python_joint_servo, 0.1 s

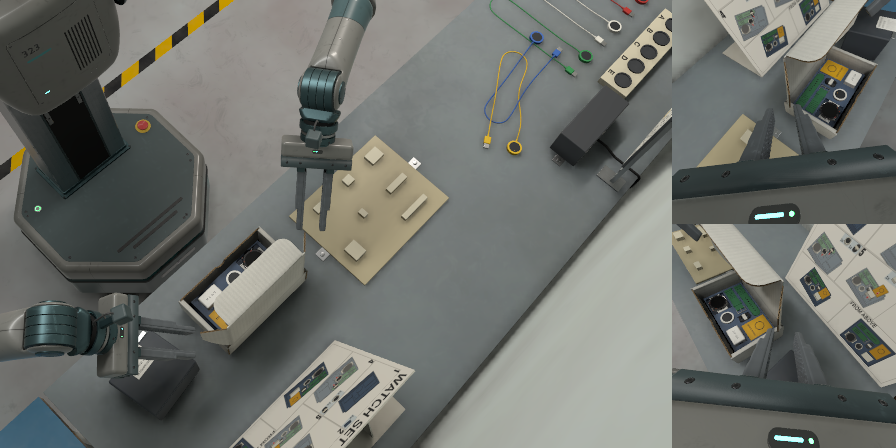R joints 68 49 -47 103 -96 75 -1, 703 -214 143, 43 53 -73, 75 -66 -3, 32. L joints 90 45 -79 107 -98 58 18, 698 107 143, 45 -51 -73, -73 -68 2, 32. Torso joints 609. Base. Camera 1005 -297 1395, -20 32 -93, 72 69 8
right.servo_j([1.195, 0.851, -0.821, 1.796, -1.679, 1.310, -0.023])
right.gripper.move(0.032)
left.servo_j([1.568, 0.784, -1.383, 1.874, -1.716, 1.016, 0.319])
left.gripper.move(0.032)
torso.move(0.609)
base.move(0.000, 0.000, 0.000)

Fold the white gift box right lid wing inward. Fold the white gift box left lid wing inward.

right.servo_j([1.212, 0.811, -0.802, 1.594, -1.503, 1.370, -0.388])
left.servo_j([1.528, 0.779, -1.333, 1.704, -1.458, 1.022, -0.122])
